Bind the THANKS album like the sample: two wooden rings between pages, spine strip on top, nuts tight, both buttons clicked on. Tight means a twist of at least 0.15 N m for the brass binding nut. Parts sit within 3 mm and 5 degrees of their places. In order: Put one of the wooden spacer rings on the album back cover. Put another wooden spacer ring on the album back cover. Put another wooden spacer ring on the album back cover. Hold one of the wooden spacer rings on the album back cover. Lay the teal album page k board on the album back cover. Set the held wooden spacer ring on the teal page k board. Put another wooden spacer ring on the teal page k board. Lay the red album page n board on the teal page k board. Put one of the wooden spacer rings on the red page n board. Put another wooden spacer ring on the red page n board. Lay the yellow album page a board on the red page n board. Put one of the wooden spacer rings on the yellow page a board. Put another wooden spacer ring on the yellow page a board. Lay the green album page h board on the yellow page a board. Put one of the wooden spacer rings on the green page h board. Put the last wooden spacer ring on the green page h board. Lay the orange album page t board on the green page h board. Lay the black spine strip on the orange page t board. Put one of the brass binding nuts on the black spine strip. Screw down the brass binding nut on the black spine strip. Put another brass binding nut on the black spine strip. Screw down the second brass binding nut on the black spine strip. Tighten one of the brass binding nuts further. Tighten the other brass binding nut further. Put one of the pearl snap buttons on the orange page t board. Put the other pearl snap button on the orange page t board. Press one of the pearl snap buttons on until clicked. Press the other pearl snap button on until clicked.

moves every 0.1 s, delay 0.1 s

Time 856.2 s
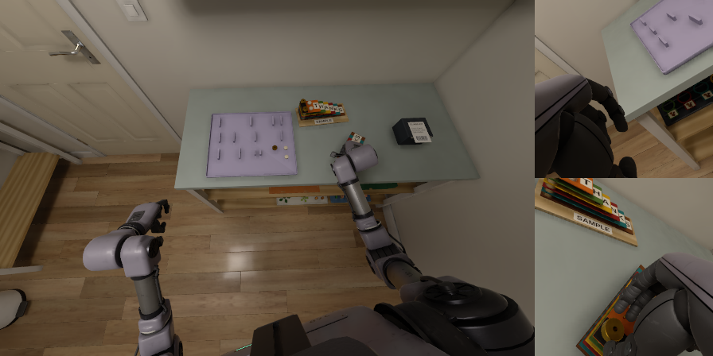C569 R582674338501600499517501599031t515524624i523570625m505569625r489540565l473538559e600643236 L410660272500600500514500401015t515475609i523433609m505457574r489460566l473462559e432649179 E483569

R500500500500441501500
R501499500500442502500
R501499500500442502500
R501499500500442501500
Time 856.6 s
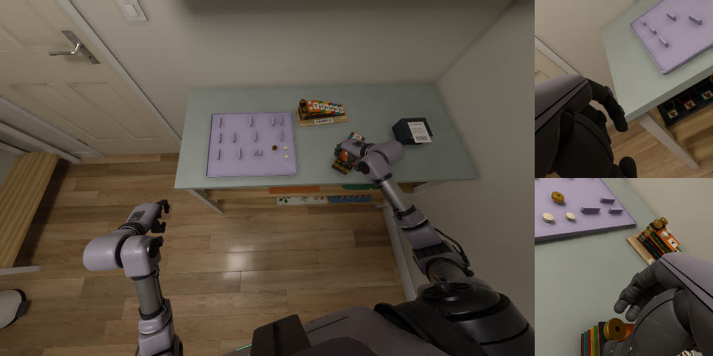C569 R582675337501600500432501573031t515524624i523570625m505569625r489540566l473538559e619628243 L410660272500600500514500401015t515475609i523433609m505457574r489460566l473462559e432649179 E483569

R500499501500440501500
R500498501499442502500
R499500500499449502500
R499502499499460501500
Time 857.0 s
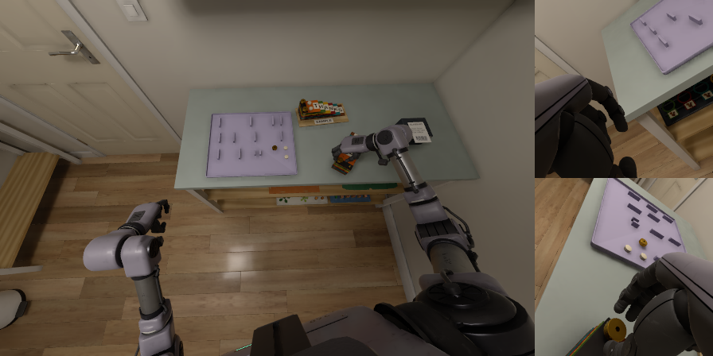C569 R582675338500600501400500503031t515524624i523570625m505569625r489540566l473538559e611627259 L410660272500600500514500401015t515475609i523433609m505457574r489460566l473462559e432649179 E483569

R499506499499476500500
R500507500499488499500
R500506499499496499500
hold
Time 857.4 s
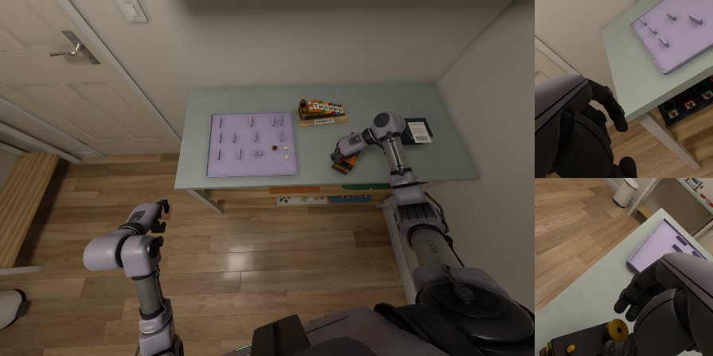C569 R582677337500600500402500480031t515524624i523570625m505569625r489540566l473538559e604628265 L410660272500600500514500401015t515475609i523433609m505457574r489460566l473462559e432649179 E483569

hold
R500500500
Rt500501500i500498500m500499501
R500500501t500504500i499495500m500496501
R499500502500501500500t500504500i499495500
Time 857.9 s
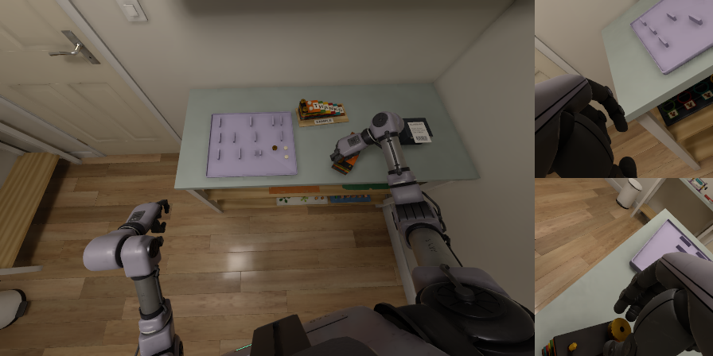C569 R582677337500600500402500480028t515525624i522568626m505568626r489540566l473538559e603628266 L410660272500600500514500401015t515475609i523433609m505457574r489460566l473462559e432649179 E483569

R499500502500502500500t500504500i499494500m500494500
Rt500501501i500495500m500494500
R500500500500501500500t500503499i500498499m500498499
R500500500500504500500t500507498i500498499m500498498r500500497l500500498
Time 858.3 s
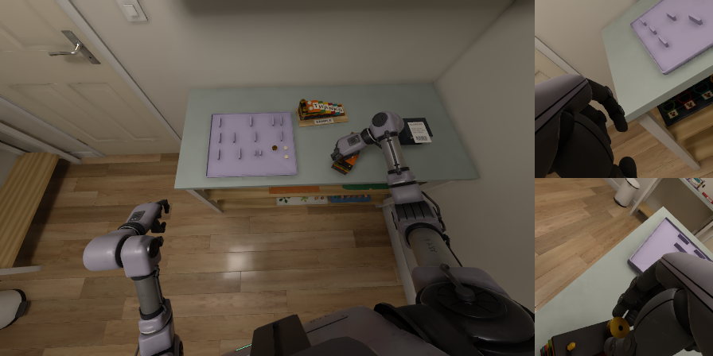C569 R581677338500600500402500482020t515527625i522562626m505562626r489540566l473538559e603628266 L410660272500600500514500401015t515475609i523433609m505457574r489460566l473462559e432649179 E483569

R500500500500515500500t501509497
R501500499500528500500t501509498i500495499m500496499r500500497l500500497
R501500498500543500500t501509498r500500497
R501500499500553500500i500494498m500493498l500500498
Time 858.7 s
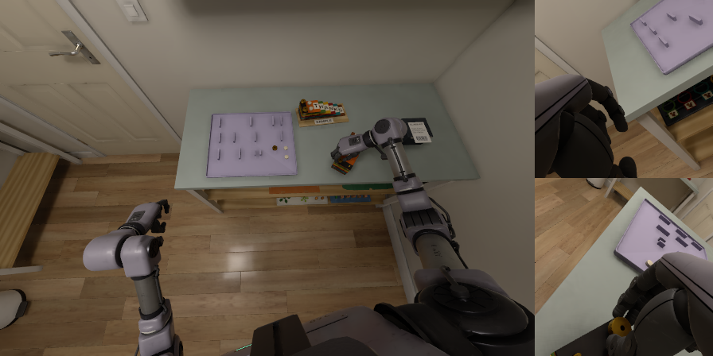C569 R582677338501600500402501518017t515530624i522561625m505563625r489540562l473538556e612628256 L410660272500600500514500401015t515475609i523433609m505457574r489460566l473462559e432649179 E483569

R500501498501558500500t501510497r500500497l500500498
R500501499501559501500m500493497r500501497l500500498
R499500499501558501500l500501498
R499500500501559500500r500501497l500501498
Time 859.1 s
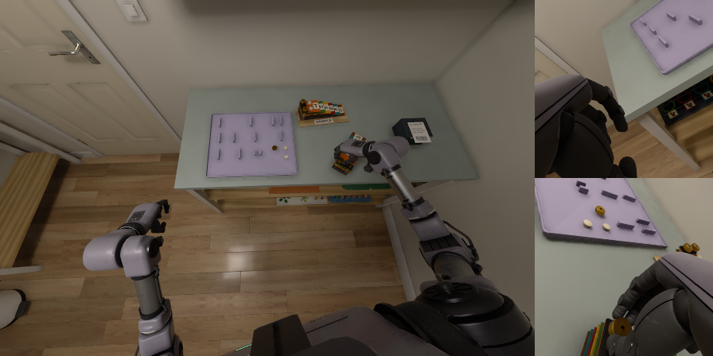C569 R582677337500600499445501583016t515530623i522561625m505563625r488541558l473538554e617631240 L410660272500600500514500401015t515475609i523433609m505457574r489460566l473462559e432649179 E483569

R499500500501559500500
R499500501501560499500r500501498l500501498
R500500501500559499500
R500500500500560499500
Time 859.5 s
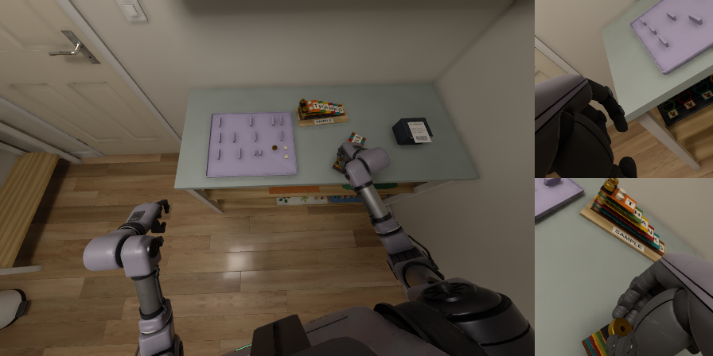C569 R582677338499600500533501594016t515530623i522561625m505563625r488542556l472539552e594645236 L410660272500600500514500401015t515475609i523433609m505457574r489460566l473462559e432649179 E483569

R500500500500561499500
R499500500500559499500
R499500500499552499500
R499500500499545499500
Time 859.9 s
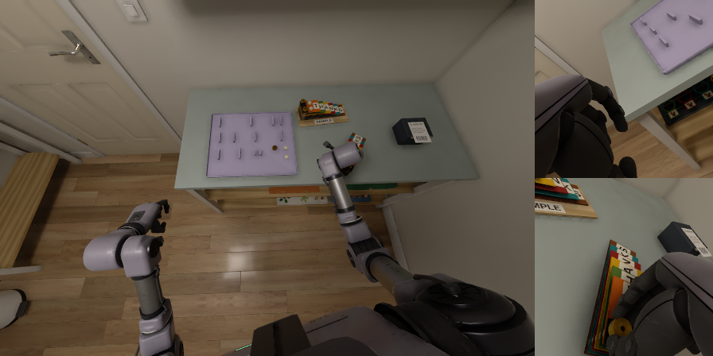C569 R582677338499600501586501552016t515530623i522561625m505563625r488542556l472539551e571649245 L410660272500600500514500401015t515475609i523433609m505457574r489460566l473462559e432649179 E483569

R500500500499528498500
hold
R500500499
hold
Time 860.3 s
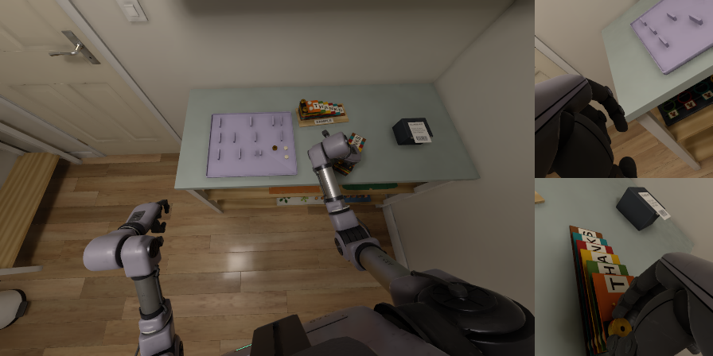C569 R582677338500600500596500529016t515530623i522561625m505563625r488542556l472539551e566648251 L410660272500600500514500401015t515475609i523433609m505457574r489460566l473462559e432649179 E483569

hold
R501500499t501506499i500498500m500496499r500501500l500501500
R501499498t500501500i500499500m500499500r500501500l500501500
Rt500499500i500501500m500501500r500499500l500499500
R501499498r500499500l500499500
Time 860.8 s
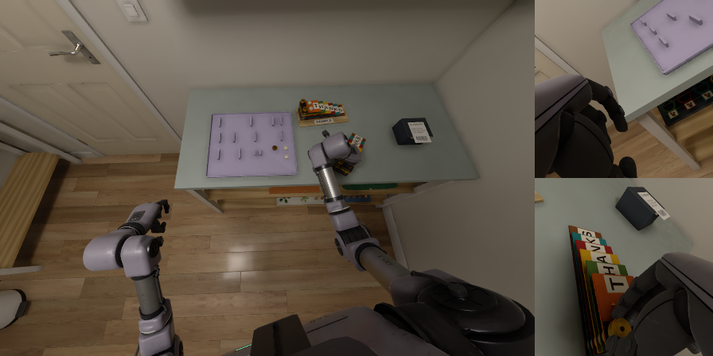C569 R582677337500600500596500529019t515529624i522561625m505564625r488543556l472540551e567648250 L410660272500600500514500401015t515475609i523433609m505457574r489460566l473462559e432649179 E483569

R500498499500498500500t500499500i500501500m500501500
R500496500500495500500i500501500m500501500
R500494500500484501500t500496500i500504500m500504500
R500494500500472501500i500504500
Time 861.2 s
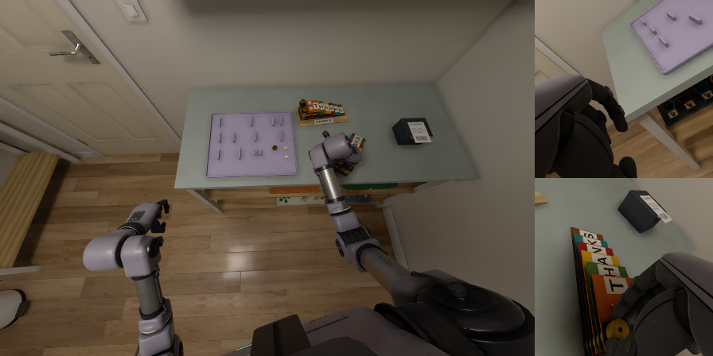C569 R582675337500600500590500543024t515526624i522564625m505566625r488542556l472539551e568648249 L410660272500600500514500401015t515475609i523433609m505457574r489460566l473462559e432649179 E483569

R501496499500457500500t500497500i500505500m500504500r500499505l500499504
R500498500500447500500i500504500r500499506
R500499500500442500500r500500507l500498505
R500499500501441501500m500501500r500499505l500499504
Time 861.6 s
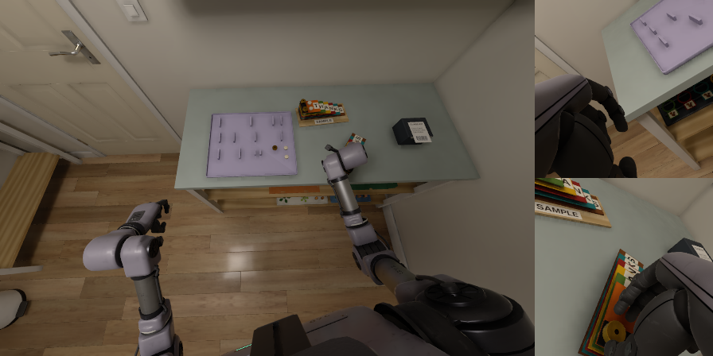C569 R582675337501600499547501588030t515524624i522569625m505569625r489541562l473538556e585648238 L410660272500600500514500401015t515475609i523433609m505457574r489460566l473462559e432649179 E483569

R500499500501440501500r500499504l500500504
R500499499500440501500
R499499500500441501500
R500500500500441501500
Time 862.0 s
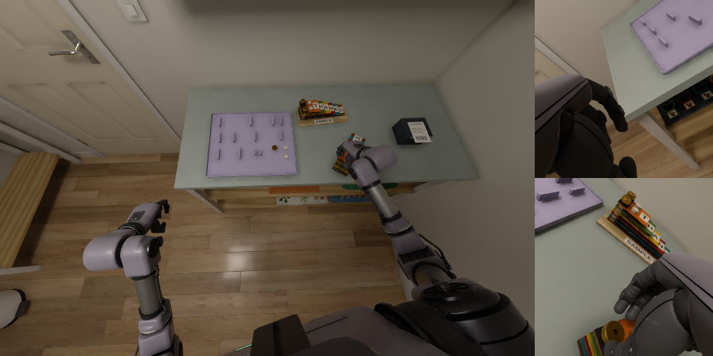C569 R581675337501600500466501594030t515524624i522569625m505570625r489540566l473538559e613634237 L410660272500600500514500401015t515475609i523433609m505457574r489460566l473462559e431649179 E483569

R501500500500441502500
R501499501499442502500
R501498501499441501500
R499498501500443501500
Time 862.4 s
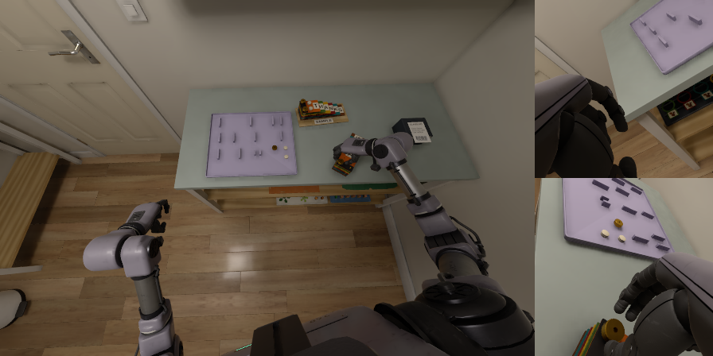C569 R582675337502600500408501539030t515524624i522569625m505570625r489540566l473538559e618625250 L410660272500600500514500401015t515475609i523433609m505457574r489460566l473462559e432649179 E483569

R499500500499450502500
R499502500499460501500
R499506500499474500500
R499508500499488500500
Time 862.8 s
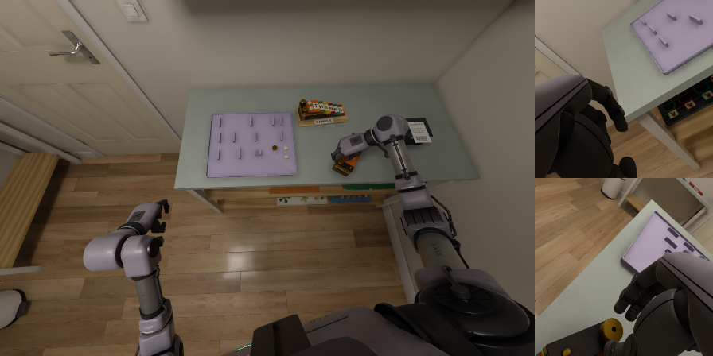C569 R582676337500600501402500481030t515524624i522569625m505570625r489540566l473538559e606628264 L410660272500600500514500401015t515475609i523433609m505457574r489460566l473462559e432649179 E483569

R500506499499496500500
hold
hold
hold
R500500499500501500500m500498500
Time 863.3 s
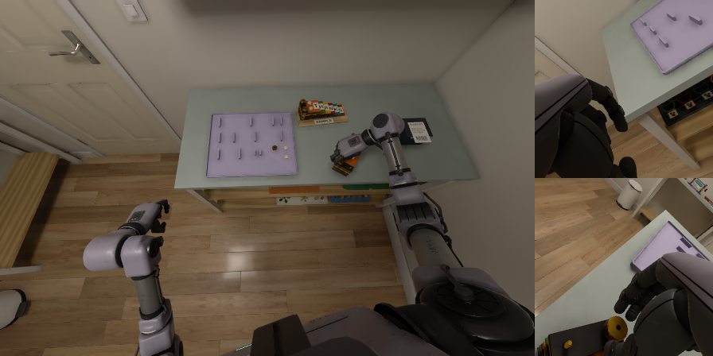C569 R582677337500600500402500479030t515524624i522569625m505570625r489540566l473538559e604628265 L410660272500600500514500401015t515475609i523433609m505457574r489460566l473462559e432649179 E483569

R501500498500502500500t500504501i500496501m500495500
Rt500508501i499493501m500495500
Rt500504500i500496500m500495500
R500500500500501500500t500501500i500495500m500495500
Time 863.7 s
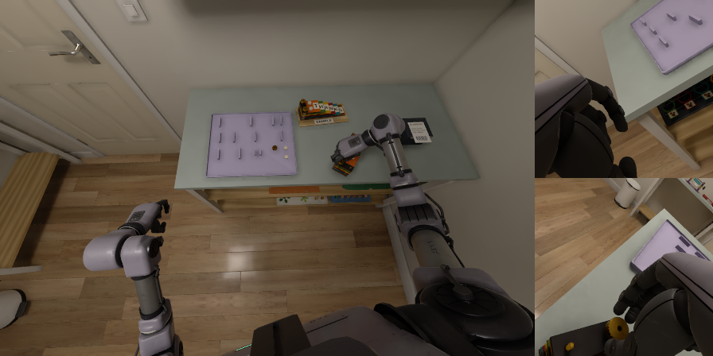C569 R582677336500600500402500481021t515529625i522564626m505565625r489540566l473538559e605628264 L410660272500600500514500401015t515475609i523433609m505457574r489460566l473462559e432649179 E483569

R500500500500504500500t501504499i500497499m500499499
R500500500500515500500t501508498i500495499m500498499r500501498l500500498
R500500501500529500500i500497499m500500499r500500497
R500501501500543500500i500496499m500498499r500500497l500500497
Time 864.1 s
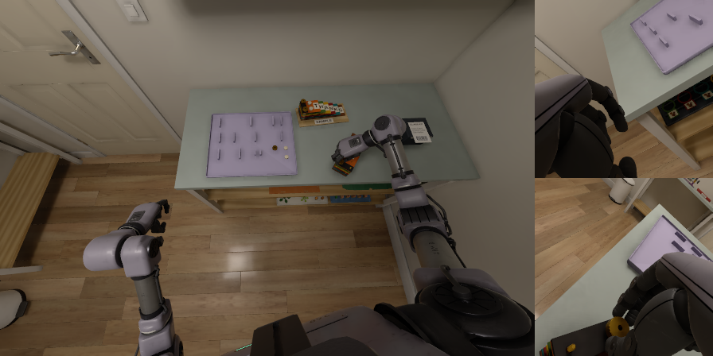C569 R582677336500600500400500502018t514530624i522563626m505563625r489540564l473538558e610628259 L410660272500600500514500401015t515475609i523433609m505457574r489460566l473462559e432649179 E483569

R500501502500553500500t501508498i500495498m500497499r500500497
R499500502500558500500i500494498m500496499r500500497l500500498
R498500501501559500500t502510498i499493498r500500497l500500498
R498500501501559500500t502511497m500496498r500501497l500500498
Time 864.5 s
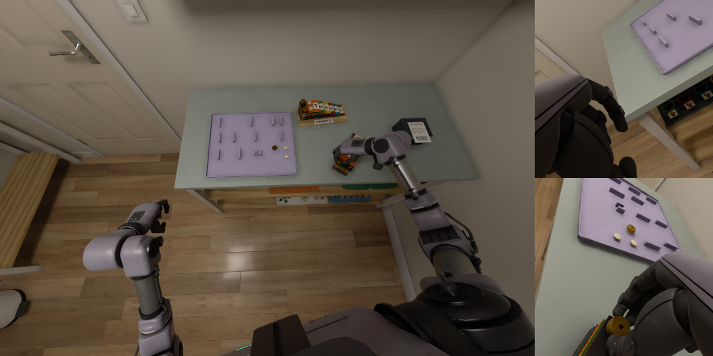C569 R582677337501600499423501563018t514530624i522563625m505563625r489540561l473538556e618628243 L410660272500600500514500401015t515475609i523433609m505457574r489460566l473462559e432649179 E483569

R498500501501558501500t502512497r500501497l500500498
R499500501501559500500l500501498
R499500501501560499500r500501498l500501498
R500500501501560499500
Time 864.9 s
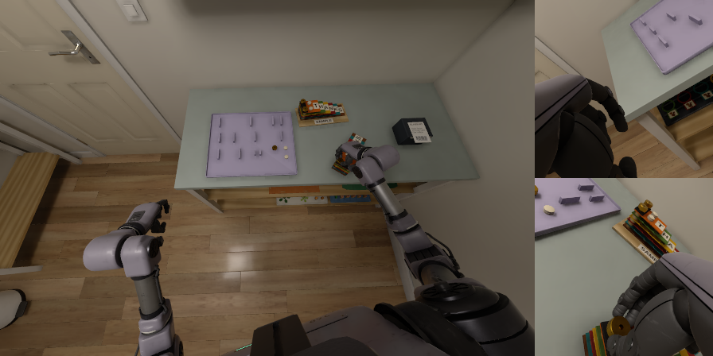C569 R582677337499600499492501600017t514531624i522563625m505563624r488541557l473538553e602642235 L410660272500600500514500401015t515475609i523433609m505457574r489460566l473462559e432649179 E483569

R500500501500560499500
R500500500500560499500t503511497r500501499l500501499
R499500500499558499500
R499500500499553499500
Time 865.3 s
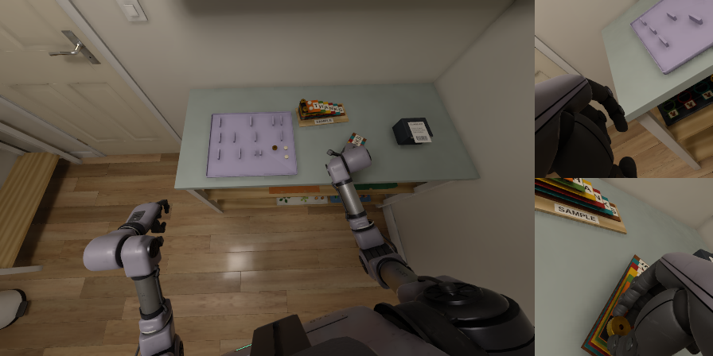C569 R582677337499600501569501572017t514531624i522563625m505563624r488543556l472539552e575649242 L410660272500600500514500401015t515475609i523433609m505457574r489460566l473462559e432649179 E483569

R499500501499544498500
R500500500499527498500
hold
hold
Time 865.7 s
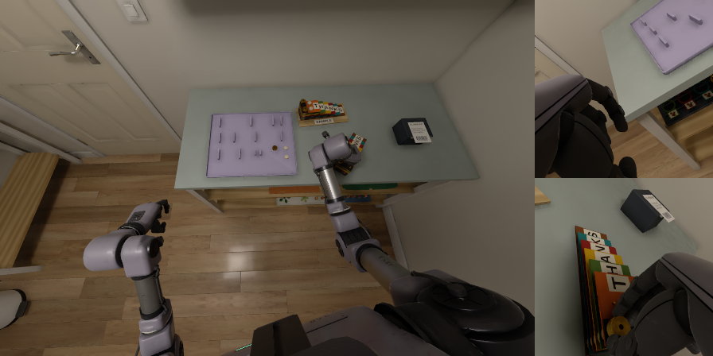C569 R582677338500600500596500529017t515531624i522563625m505563624r488543556l472540551e567648251 L410660272500600500514500401015t515475609i523433609m505457574r489460566l473462559e432649179 E483569

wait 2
Rt501506499i500496499m500498500
R501499500t500501500i500499500m500499500
Rt500499500i500501500m500501500
R501499500500499500500
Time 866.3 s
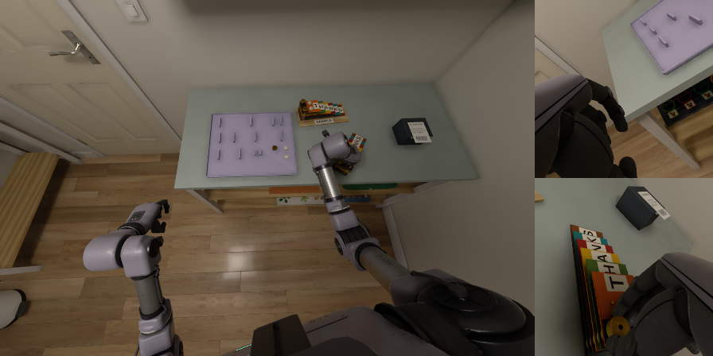C569 R582677337500600500596500529020t514529625i522564626m505563625r488543556l472540551e567648251 L410660272500600500514500401015t515475609i523433609m505457574r489460566l473462559e432649179 E483569

R500498500500498500500t500500499i500501500m500501500
R500496500500495500500t500499500i500501500m500502500
R500494500500485500500t500496500i500504500m500505500
R500493500500472500500t500495500i500505500m500505500r500498504l500499503
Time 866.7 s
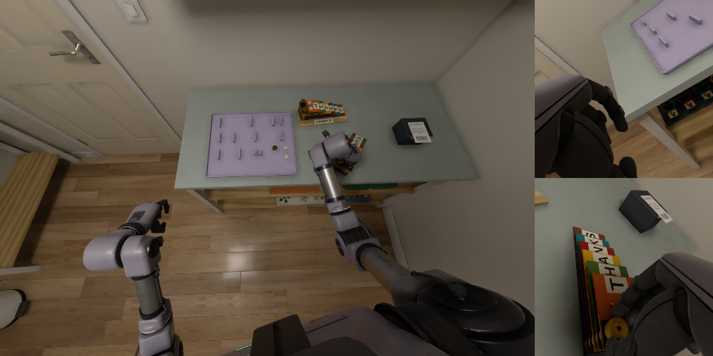C569 R582676338500600500592500538024t514528624i522566626m505566625r488543556l472540551e568648249 L410660272500600500514500401015t515475609i523433609m505457574r489460566l473462559e432649179 E483569

R501496499500457500500r500499505l500499504
R501498499500446500500r500500506l500499505
R500500499500441501500t501500500r500499506l500499505
R500499499500441501500
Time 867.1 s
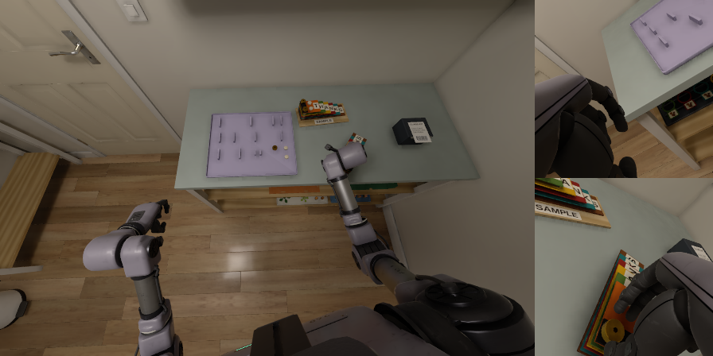C569 R582675337501600499547500588031t515524624i523570626m505569625r488542562l473538557e585648238 L410660272500600500514500401015t515475609i523433609m505457574r489460566l473462559e432649179 E483569

R500499499501441501500r500499503
R500499499501441501500l500500501
R500500499500440501500r500500501
R500500500499441501500
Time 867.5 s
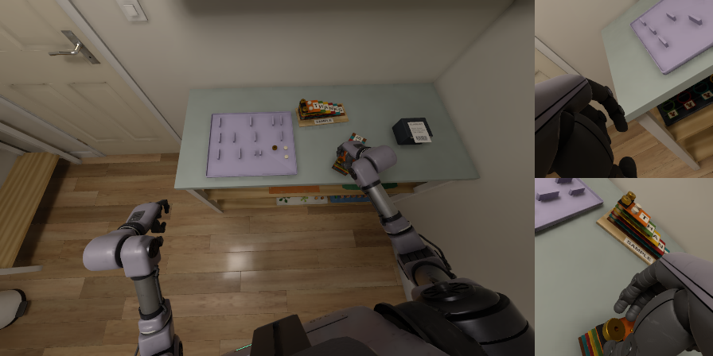C569 R582675337502600500466501594031t515524624i523570626m505569625r489540565l473538559e613634237 L410660272500600500514500401015t515475609i523433609m505457574r489460566l473462559e431649179 E483569

R501499500499441502500
R501499501499442502500
R501498501500441502500
R499499501500442502500
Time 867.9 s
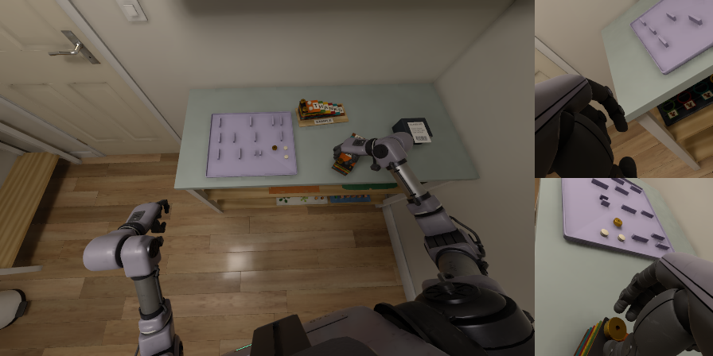C569 R582675337501600500408501539031t515524624i523570626m505569625r489540566l473538559e618625250 L410660272500600500514500401015t515475609i523433609m505457574r489460566l473462559e432649179 E483569

R498500500499450501500
R498502500499459501500
R499505499499475500500
R500508499499487500500
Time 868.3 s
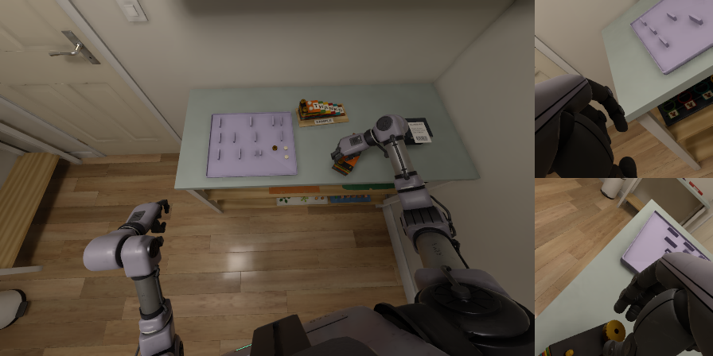C569 R582676337500600501402500482031t515524624i523570626m505570625r489540566l473538559e606628264 L410660272500600500514500401015t515475609i523433609m505457574r489460566l473462559e432649179 E483569

hold
hold
hold
hold
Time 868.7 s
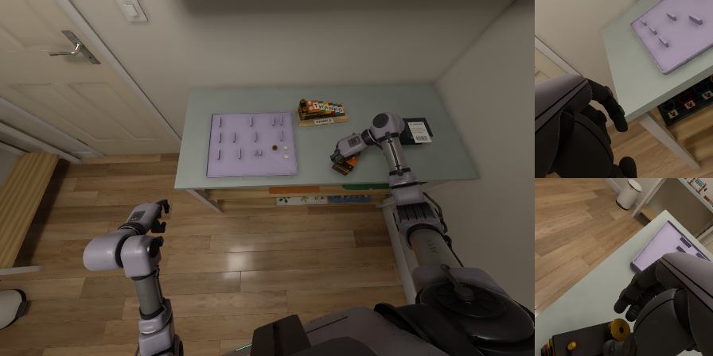C569 R582677337500600500402500480031t515524624i523570626m505570625r489540566l473538559e604628265 L410660272500600500514500401015t515475609i523433609m505457574r489460566l473462559e432649179 E483569

R500501501t500501500i500497499m500499500
R500501502500501500500t500504500i499493499m500496500
R500500501500502500500t500504500i499494500m500492501
Rt500504500m500496500
R500500500500501500500t500504500i500496500m500495500
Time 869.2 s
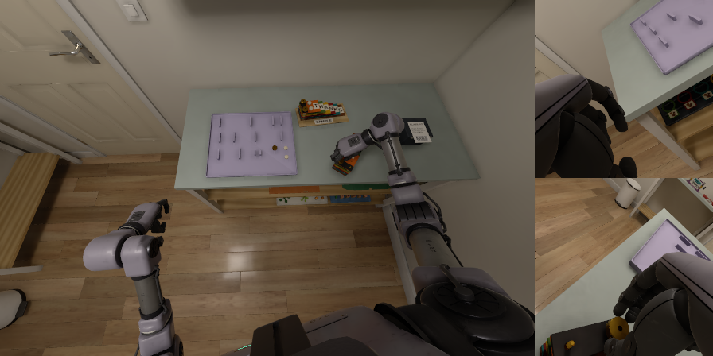C569 R582677337500600500402500481022t515527624i522564625m505564626r489540566l473538559e604628265 L410660272500600500514500401015t515475609i523433609m505457574r489460566l473462559e432649179 E483569

R500500501500504500500t500502499i500499499m500499499
R500500501500515500500t501507498i500497499m500497499r500500498l500500499
R500500500500528500500t501511497i500495498m500496498r500500497l500500497
R501500499500541500500t501511497
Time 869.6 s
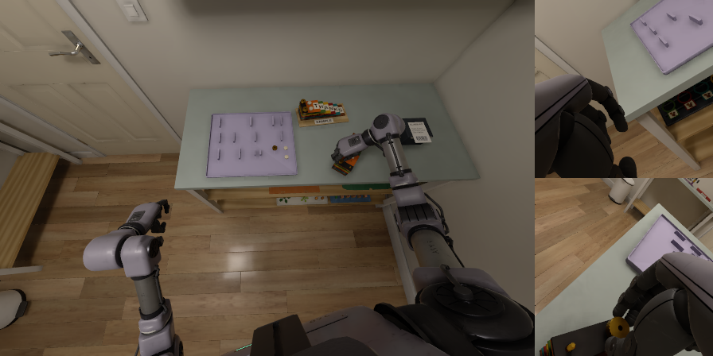C569 R582677337500600500400500495019t515529624i522563625m505562625r489540565l473538559e609628260 L410660272500600500514500401015t515475609i523433609m505457574r489460566l473462559e432649179 E483569

R500500499500548500500t501511497i499493498m500495498r500500497
R499500500500552500500r500500497l500500498
R499500500501552500500l500500498
R499500500501552500500t503511497r500500497l500500498
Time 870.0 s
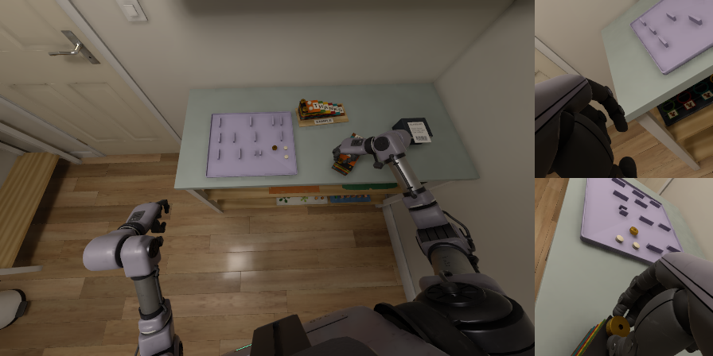C569 R582677337501600499424501565017t514530624i522563625m505561624r489540560l473538555e618628245 L410660272500600500514500401015t515475609i523433609m505457574r489460566l473462559e431649179 E483569

R499500500501553500500l500501498
R499500500501554500500
R499500500501553500500r500501498l500501498
R499500501501553500500
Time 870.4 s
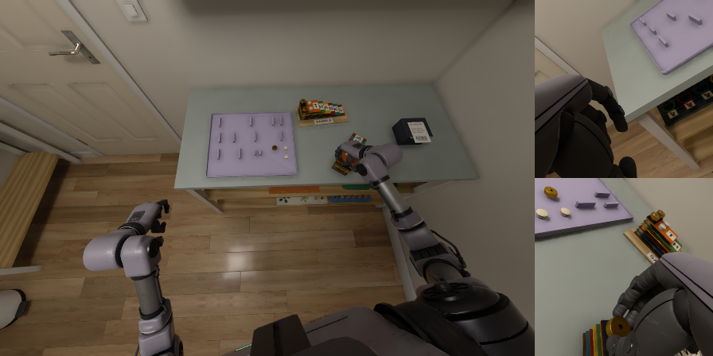C569 R582677337500600499478501598017t515530624i522563625m505561624r488541558l473539553e607639235 L410660272500600500514500401015t515475609i523433609m505457574r489460566l473462559e432649179 E483569

R499500501501552499500
R499500501500550499500r500501499l500501499
R499500500500544499500
R500499500500528499500
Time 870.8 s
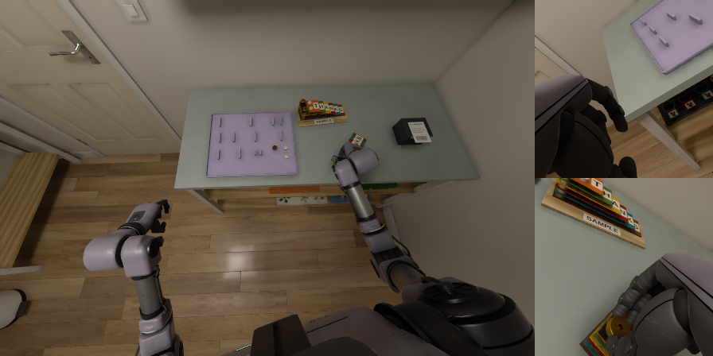C569 R581677338499600500546500589017t515530624i522563625m505561624r488542557l472540552e584649238 L410660272500600500514500401015t515475609i523433609m505457574r489460566l473462559e432649179 E483569

R500500500499512499500
Rt502509498i500494499m500496499r500501499l500500499
Rt502507499i500496499m500497499
hold
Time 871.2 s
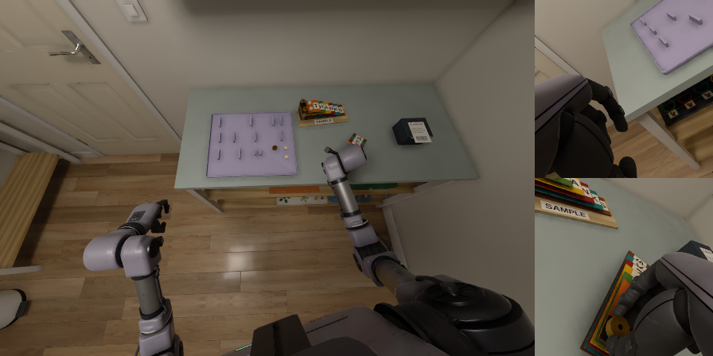C569 R581677338500600500560500580017t515530624i522563625m505561625r488543556l472540551e580649239 L410660272500600500514500401015t515475609i523433609m505457574r489460566l473462559e432649179 E483569

hold
hold
R501500500
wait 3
Rt501504499i500498499m500499499
Rt499500500i500499500m500500501
Rt500499500i500501500m500501500
Rm500501500
Rt500499500i500501500m500501500
Rt500499500i500502500m500502500
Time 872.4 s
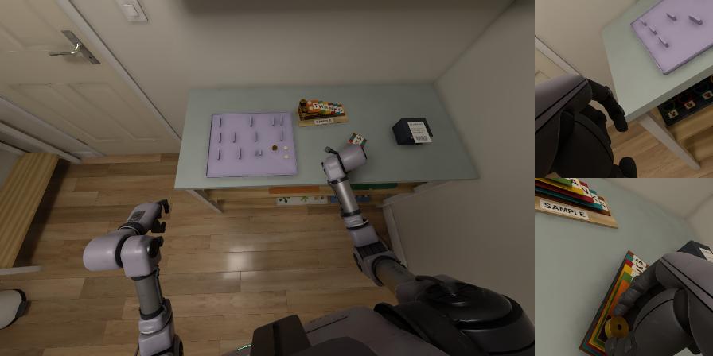C569 R582677338500600500561500580022t515527624i522565625m505563625r488543555l472540550e580649239 L410660272500600500514500401015t515475609i523433609m505457574r489460566l473462559e432649179 E483569

Rt500495500i500505500m500505500r500500501
Ri501505500m500507500r500498505l500499504
Rt500497500i500504500r500499505l500499505
Rr500499505l500499505
Ri500501500m500502500r500499505l500499505
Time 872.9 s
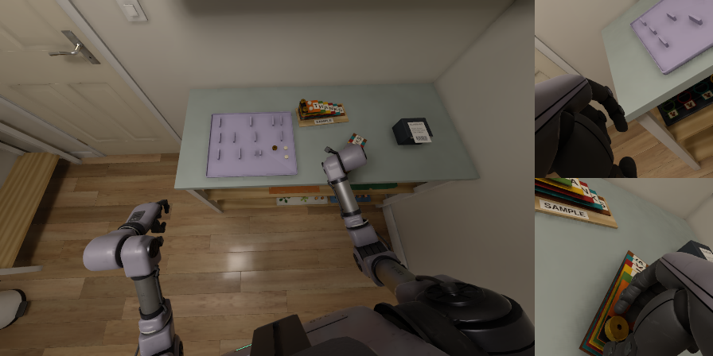C569 R582677338500600500561500580032t515523624i523570625m505569625r488542560l473539555e580649239 L410660272500600500514500401015t515475609i523433609m505457574r489460566l473462559e432649179 E483569

Rr500499505
Rr500499504l500499503
hold
R500495500
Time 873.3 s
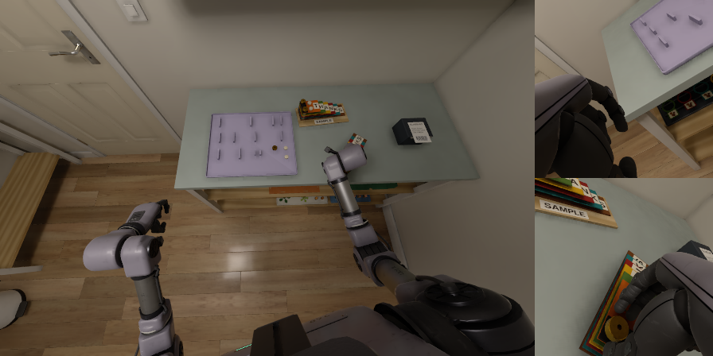C569 R582677338500600500561500580033t515523624i523570625m505571625r489540566l473538559e580649239 L410660272500600500514500401015t515475609i523433609m505457574r489460566l473462559e432649179 E483569

R499488500
R489486504500495500500
R472492510500487500500
R455501515500480500500
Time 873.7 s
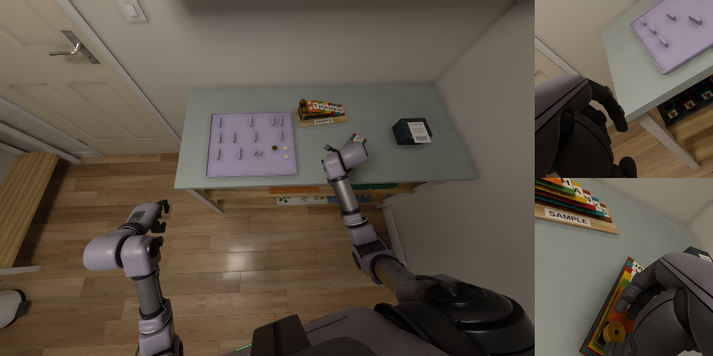C569 R574673340500600500551500586033t515523624i523570625m505571625r489540566l473538559e576649242 L410660272500600500514500401015t515475609i523433609m505457574r489460566l473462559e432649179 E483569

R446505518500476500500
R443506519500475500500
R442507519501474500500
R442507519501474500500
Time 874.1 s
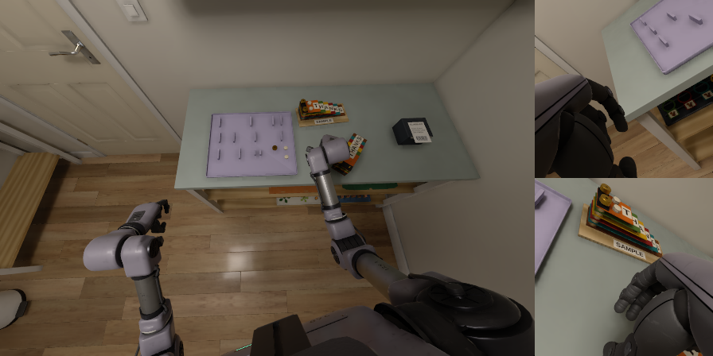C569 R554675347501600500522500598033t515523624i523570625m505571625r489540566l473538559e559650246 L410660272500600500514500401015t515475609i523433609m505457574r489460566l473462559e432649179 E483569

R442507520500474501500
R441507521500474501500
R441507520500473501500
R443507518500474501500
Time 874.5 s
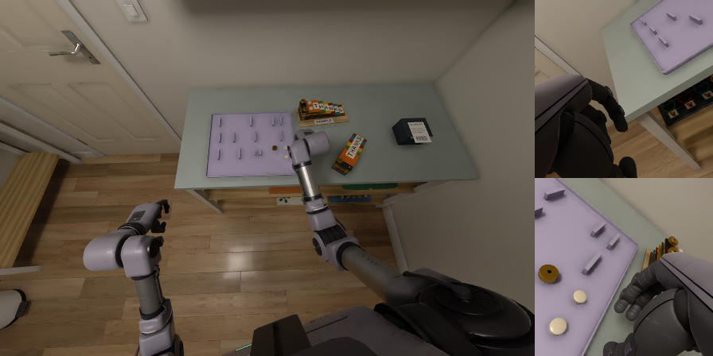C569 R530678355500600500485501599033t515523624i523570625m505571625r489540566l473538559e546645253 L410660272500600500514500401015t515475609i523433609m505457574r489460566l473462559e432649179 E483569

R446506518500476501500
R456507516501480500500
R470508511501486500500
R484509505500492501500
